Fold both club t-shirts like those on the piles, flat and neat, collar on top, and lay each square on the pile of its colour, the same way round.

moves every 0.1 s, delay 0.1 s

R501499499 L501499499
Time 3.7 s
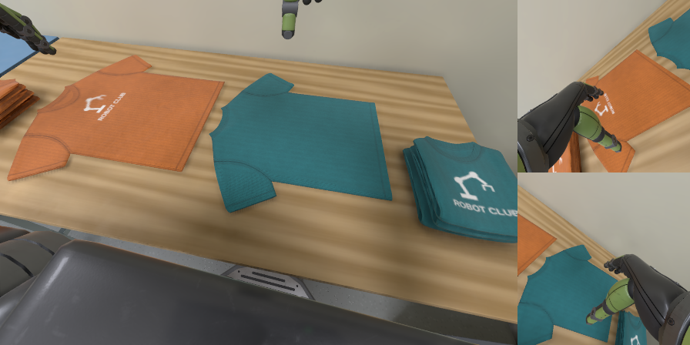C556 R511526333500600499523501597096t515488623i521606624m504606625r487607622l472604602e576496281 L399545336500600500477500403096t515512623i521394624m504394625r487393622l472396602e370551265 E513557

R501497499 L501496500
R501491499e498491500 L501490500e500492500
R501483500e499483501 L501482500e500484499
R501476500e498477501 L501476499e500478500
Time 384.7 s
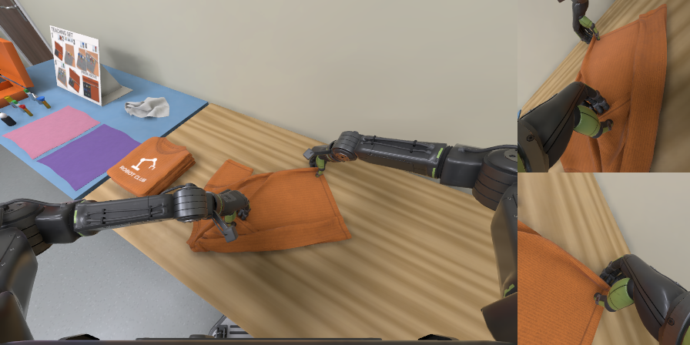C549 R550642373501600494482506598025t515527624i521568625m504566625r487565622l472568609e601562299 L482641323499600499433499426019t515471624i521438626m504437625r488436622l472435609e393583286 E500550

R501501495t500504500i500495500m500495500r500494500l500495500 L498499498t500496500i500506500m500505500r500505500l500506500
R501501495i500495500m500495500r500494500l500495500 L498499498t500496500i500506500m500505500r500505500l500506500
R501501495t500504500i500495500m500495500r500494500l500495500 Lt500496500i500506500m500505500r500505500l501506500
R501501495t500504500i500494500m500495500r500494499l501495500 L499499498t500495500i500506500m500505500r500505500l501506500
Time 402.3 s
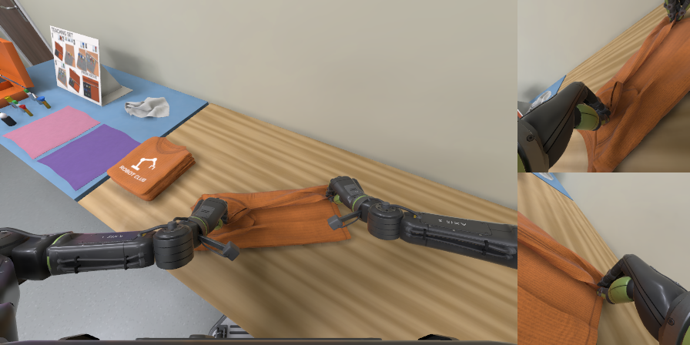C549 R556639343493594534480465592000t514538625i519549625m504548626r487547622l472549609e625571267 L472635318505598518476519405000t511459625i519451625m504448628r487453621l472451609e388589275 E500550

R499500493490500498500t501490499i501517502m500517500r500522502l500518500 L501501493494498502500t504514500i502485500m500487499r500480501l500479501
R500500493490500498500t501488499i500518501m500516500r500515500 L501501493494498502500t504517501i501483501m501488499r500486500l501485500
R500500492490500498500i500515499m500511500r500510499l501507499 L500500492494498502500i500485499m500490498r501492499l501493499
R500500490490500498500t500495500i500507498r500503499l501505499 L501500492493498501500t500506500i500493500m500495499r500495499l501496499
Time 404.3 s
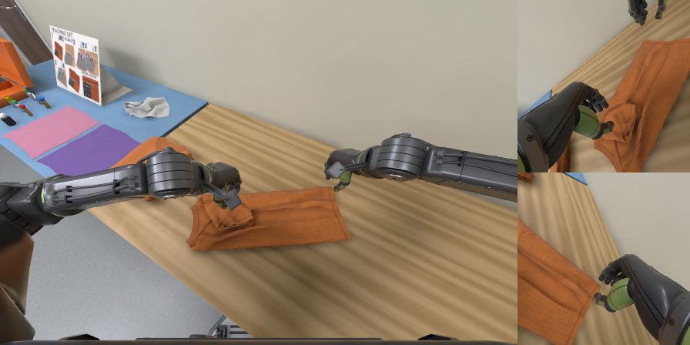C549 R550610336500600500478500598026t515526624i521567625m504567625r487568622l473570609e623553275 L479610324500600499455499411029t516475625i521432625m504432625r487431622l473429609e393575290 E500550

hold
hold
hold
hold
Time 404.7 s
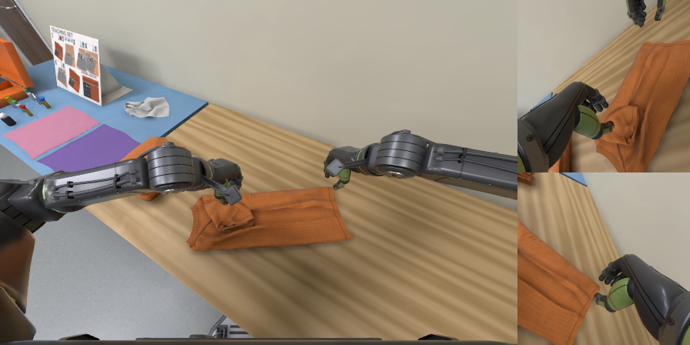C549 R549610337500600500478500598026t515526624i521567625m504567625r487568622l473570609e623552276 L480609325500600500454500411029t516475625i521432625m504432625r487431622l473429609e393574291 E500550

hold
R500499500
R500500500 L499500499
hold
R499499499
hold
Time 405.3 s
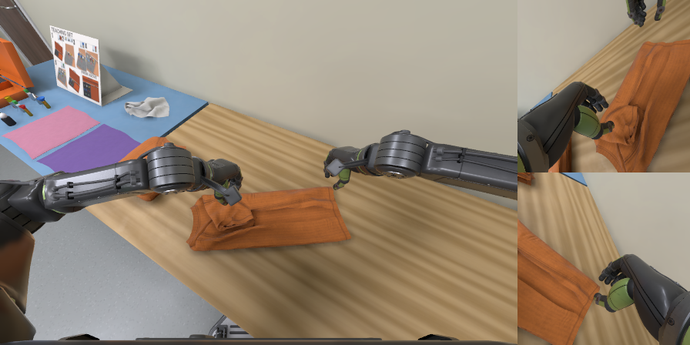C549 R549610337500600500478500598026t515526624i521567625m504567625r487568622l473570609e623552276 L480610325500600500454500411029t515475625i521432625m504432625r487431622l473429609e393575291 E500550

hold
L500499499 B500501498
B499504493
B499509485
B498514477
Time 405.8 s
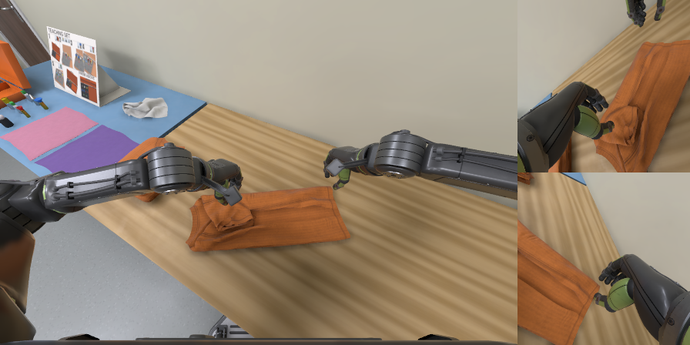C549 R549610337500600500478500598026t515526624i521567625m504567625r487568622l473570609e622552277 L479610325500600500454500411029t515475625i521432625m504432625r487431622l473429609e393575290 E500550

B497518469
B497522462
B497526454
B496530447
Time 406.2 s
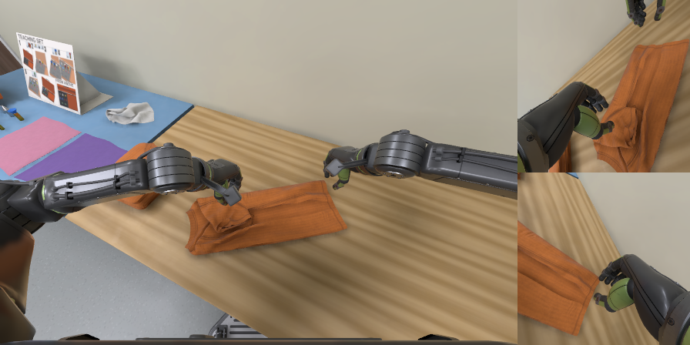C549 R549610337500600500478500598026t515526624i521567625m504567625r487568622l473570609e623552279 L479610325500600500454500411029t516475625i521432625m504432625r487431622l473429609e393575290 E500550

B496534442
B496537436
B495540431
B495542427
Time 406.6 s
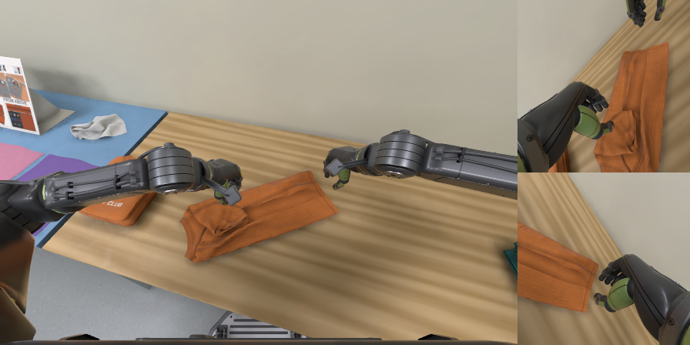C549 R549610337500600500478500598026t515526624i521567625m504567625r487568622l473570609e623552280 L479610325500600500454500411029t516475625i521432625m504432625r487431622l473429609e393575289 E500550

B495544423
B496546420
B496548419
B495549417
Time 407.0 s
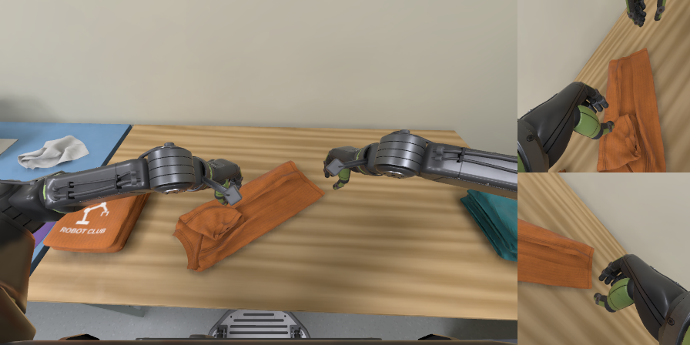C549 R549610337500600500478500598026t515526624i521567625m504567625r487568622l473570609e623552281 L479610325500600500454500411029t515475625i521432625m504432625r487431622l473429609e394575289 E500550

B495548416
B495548416
B496548417
B496547420
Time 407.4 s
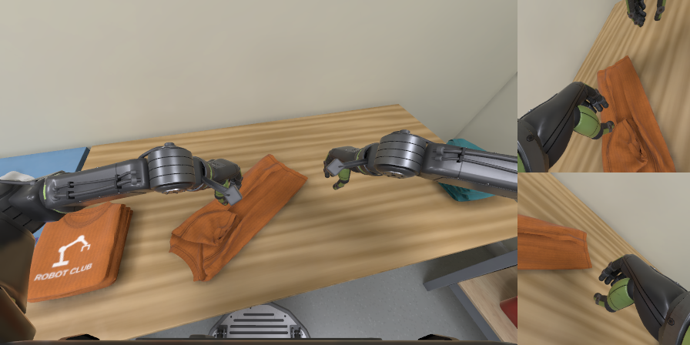C549 R549610337500600500478500598026t515526624i521567625m504567625r487568622l473570609e623552281 L480610325500600500454500411029t516475625i521432625m504432625r487431622l473429609e394575289 E500550

B496545422
B495543425
B495541429
B496538434
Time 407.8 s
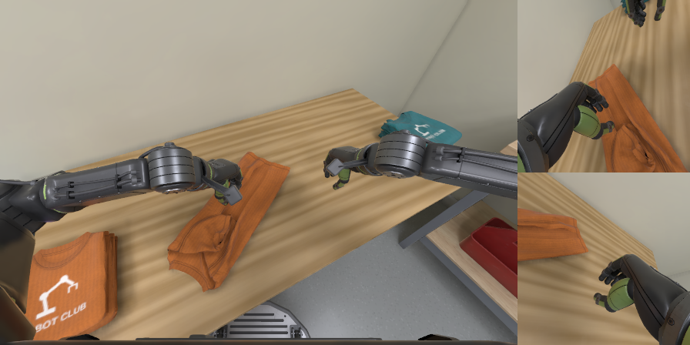C549 R549610337500600500478500598026t515526624i521567625m504567625r487568622l473570609e624552280 L480610325500600500454500411029t516475625i521432625m504432625r487431622l473429609e394575289 E500550

B496534440
B496531446
B497527453
B497524459
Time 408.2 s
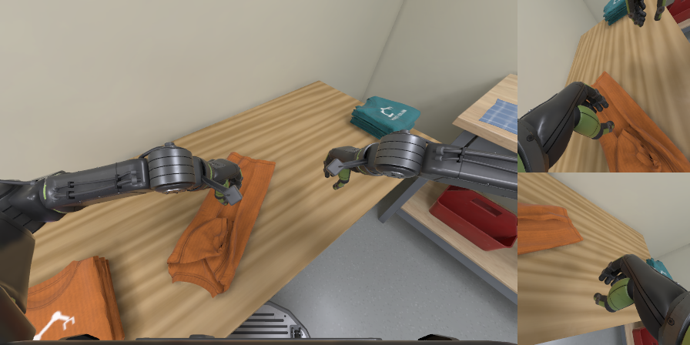C549 R549610337500600500478500598026t515526624i521567625m504567625r487568622l473570609e624552279 L480610325500600500454500411029t516475625i521432625m504432625r487431622l473429609e394575290 E500550

B497520466
B497515474
B498510482
B499505491
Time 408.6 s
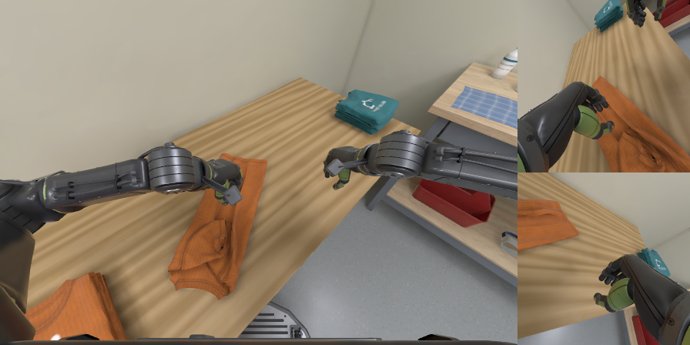C549 R549610337500600500478500598026t515526624i521567625m504567625r487568622l473570609e623552277 L480610325500600500454500411029t515475625i521432625m504432625r487431622l473429609e394575291 E500550

hold
hold
hold
hold
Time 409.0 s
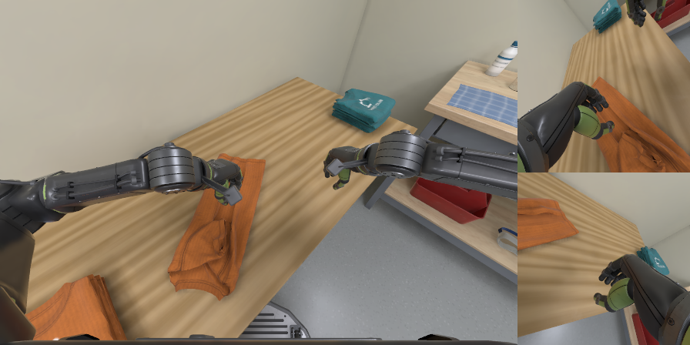C549 R549610337500600500478500598026t515526624i521567625m504567625r487568622l473570609e622552276 L480610325500600500454500411029t516475625i521432625m504432625r487431622l473429609e393575291 E500550

hold
R495500502t500495500i500505500m500505500r500505500l500505500 L498501504t499504500i500496500m500496500r500496500l500496500
R490503508500500501500 L496503511
R483506515499500501500t500496500 L494506520499501499500
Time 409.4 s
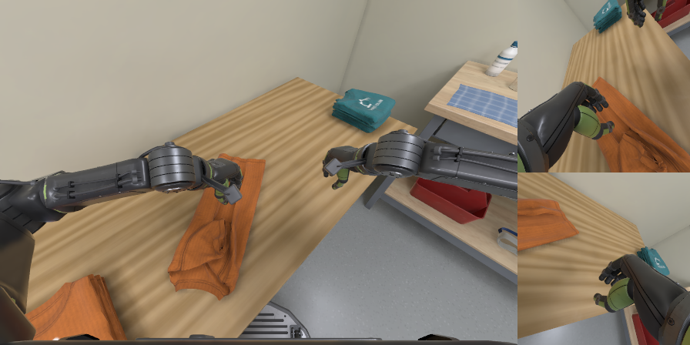C549 R548610338500600500478500598031t515524624i521569625m504570625r487570622l473573609e622552277 L479610327500600500454500411032t515477625i521430625m504430625r487429622l473427609e393575291 E500550

R477508521499501502500 L492508528498501498500t500501500
R473509524499501502500 L491510533498501498500
R472510525499500502500 L490510534498501498500
R472509525499500502500 L491509534498501498500
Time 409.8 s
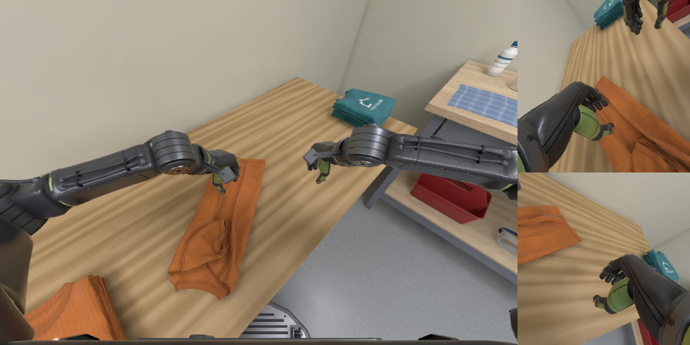C549 R538614347497600498479501598036t515521624i521572625m504572625r487573622l473575609e615555287 L476614339502600497452498412036t515479625i521428625m504428625r487427622l473425609e393575290 E500550

R473509525499501502500 L491509535498501498500
R473510524499501502500e471506524 L491509535499502498500
R472510525499501503500e471505522 L491510535499501498500
R473510525499501503500e470507520 L491510534499501499500
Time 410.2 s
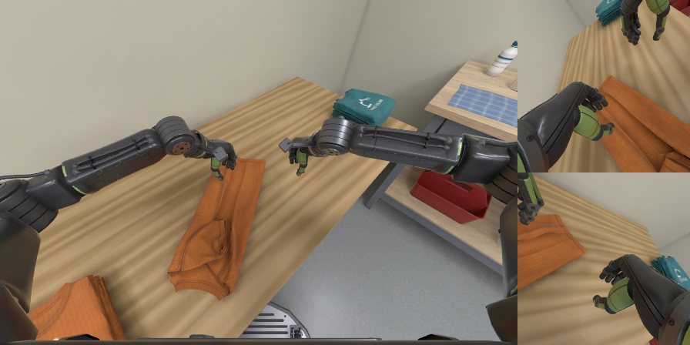C549 R526619358494600495480503598036t515521624i521572625m504572625r487573622l473575609e603558298 L472619354505600493450496413036t515479625i521428625m504428625r487427622l473425609e395576292 E500550

R473510525499500502500e468508519 L491510534498501499500
R473510525499500502500e466508518 L491510534498501498500
R473510524499501502500 L491511534498501498500
R473509525499501503500 L492510534499501498500
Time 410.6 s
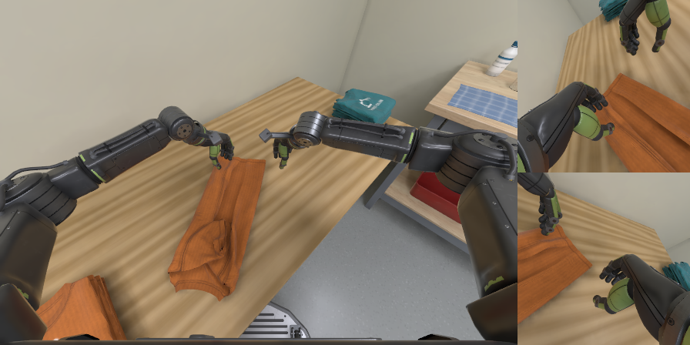C549 R514624369491599493480505598036t515521624i521572625m504572625r487573622l473575609e590561306 L468624369507599489449495414036t515479625i521428625m504428625r487427622l473425609e401576296 E500550

R473510525 L492510534499501499500
R474510524500501502500 L492509533499501499500
R476508522500501502500 L492509530499501499500
R482506516500500502500 L494507522499501499500
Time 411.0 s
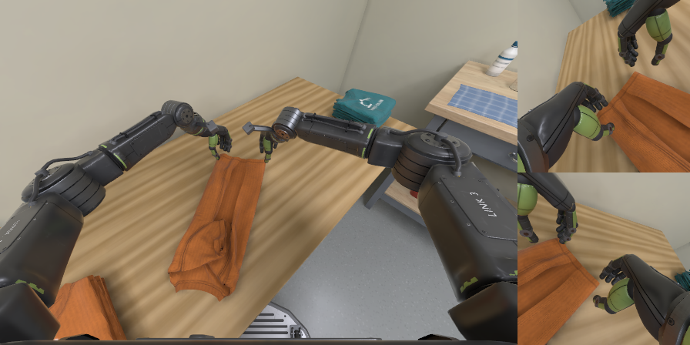C549 R502629380487599491481507598036t515521624i521572625m504572625r487573622l473575609e574565311 L465628384509599487447493415036t515479625i521428625m504428625r487427622l473425609e412577302 E500550

R489503509500500501500 L497504513
R496500504 L499500505
hold
L501498499
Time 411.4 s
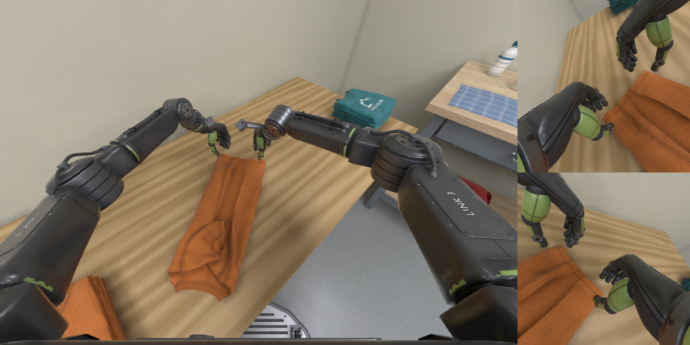C549 R497630384486599490481507598036t515521624i521572625m504572625r487573622l473575609e565567312 L463630389510598486446493416036t515479625i521428625m504428625r487427622l473425609e420576305 E500550

hold
hold
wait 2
R501498498 L501498498
L501498497
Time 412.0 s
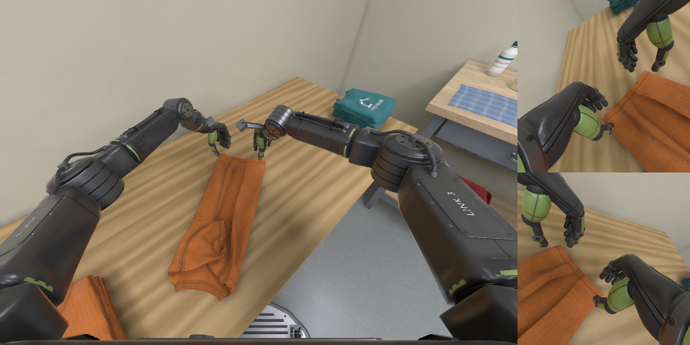C549 R497630384486599491481507598036t515521624i521572625m504572625r487573622l473575609e565567312 L463630390510599486446493416036t515479625i521428625m504428625r487427622l473425609e420576306 E500550

hold
hold
hold
R501501499 L501500499
R501504499 L501503500
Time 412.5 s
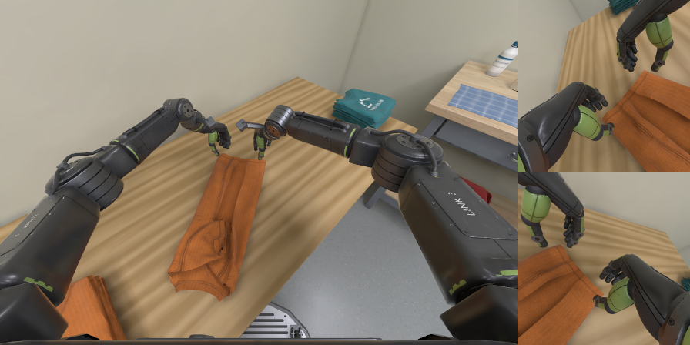C549 R498630384486599491481507598036t515521624i521572625m504572625r487573622l473575609e565567312 L463630389510599486446493416036t515479625i521428625m504428625r487427622l473425609e419576305 E500550

R500508498 L502508500
R499512498 L503512500
R499514499 L502514501
R499514500 L502514501
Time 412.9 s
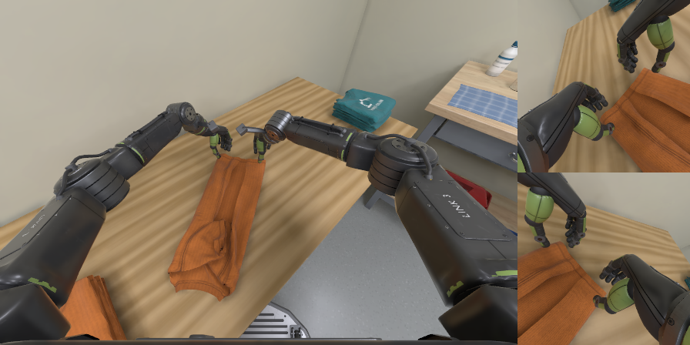C549 R497635384486599491481507598036t515521624i521572625m504572625r487573622l473575609e564569312 L464634390510599486446493416036t515479625i521428625m504428625r487427622l473425609e422578306 E500550

R499514499 L502514501500500500500
R499513498 L502513501
R499509499e493503500 L502509500
R500506499 L502505499
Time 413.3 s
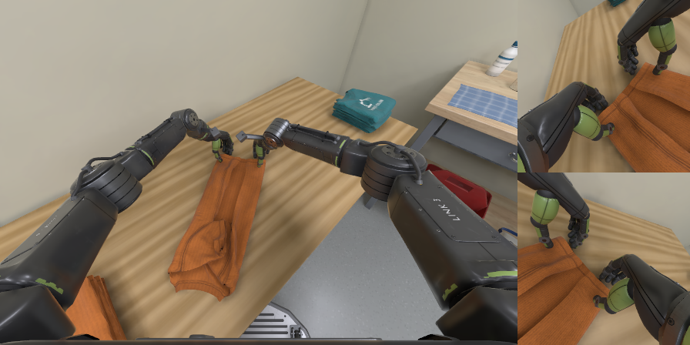C549 R497641384486599491481507598036t515521624i521572625m504572625r487573622l473575609e562573311 L464641391510598486446493416036t515479625i521428625m504428625r487427622l473425609e427579307 E500550

hold
L500501498
Lm500498501
Lt500500499
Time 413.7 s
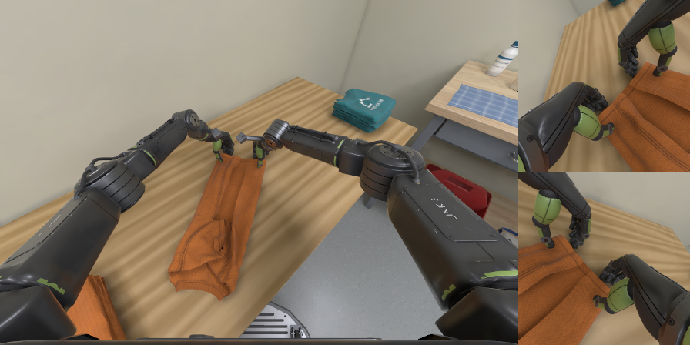C549 R496642384486599491481506598036t515521624i521572625m504572625r487573622l473575609e561572312 L465641392510599486446494416036t515479625i521428625m504429624r487428622l473425609e428580307 E500550

Rt500505500i500495500m500496501r500494500l500494500 Lt500493499i500505500m500503501r500505500l500505500
R501500497 L499501497t500494500
R501500496i500495500m500496500r500494500 L498501495t500496500i500505500m500504501r500505500
R501500495t500504500i500495500m500495500r500494500l500495500 L498501494t500497500i500505500m500504500r500505500l500505500
R501500495t500504500i500495500m500495500r500494500l500495500 L497501494t500496500i500505500m500505500r500505500l500505500
